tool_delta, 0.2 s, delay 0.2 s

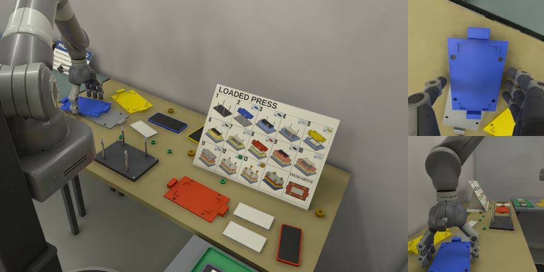R -464 755 1254, 0 100 0, 27 0 96, 130, tips 0 -78 176, 30 75 178, 0 75 178, -30 76 178. Base. Camera 794, 4 58 81, 100 -7 0

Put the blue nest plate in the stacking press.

R500500509500500500499t500500500i500500500m500500500r500500500 B500500500
